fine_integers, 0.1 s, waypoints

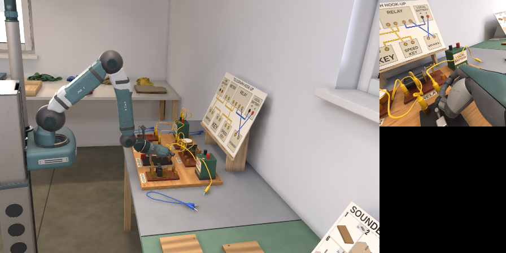R 586 -14 63, 65 49 -58, 60 -80 0, 0, tips 20 40 104, 20 50 104, 6 45 62. Base. Camera 39 -1443 755, 39 86 -33, 92 -39 7
58633,-1430,6341,-24213,-8133,-12576,0,1975,4048,10389,1980,5011,10439,624,4538,6238,0,0,0

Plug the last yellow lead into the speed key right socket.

58930,-1364,6182,-24230,-8166,-12630,660,1775,3048,10789,1798,6220,10820,623,4339,7138,5,0,6
